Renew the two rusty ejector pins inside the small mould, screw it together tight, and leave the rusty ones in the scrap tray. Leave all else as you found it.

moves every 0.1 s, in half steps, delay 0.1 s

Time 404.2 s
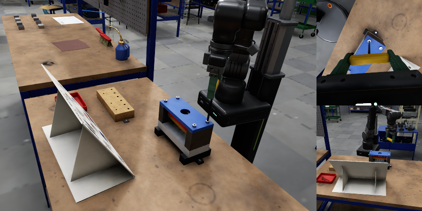C531 R549592426500600500462500407084e591512507

R501508503500568500500
R501508503500586500500
R501504503500590500500
R501502503500590500500
R501502503501588498500
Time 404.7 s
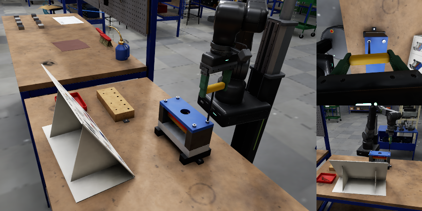C531 R549592426500600500410499456084e591512507

R501502503501588498500
R501502503500590500500
R501502503500590500500
R501502503500590500500
R499502502500590500500
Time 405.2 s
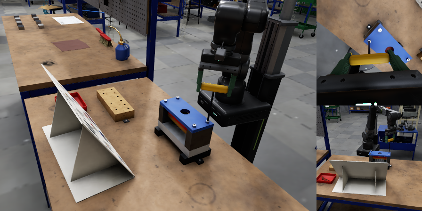C531 R550592426500600500404500527084e591512506

R499502502500590500500
R499502502498590499500
R501502503498592499500
R501502503500594500500
R499502502500588500500
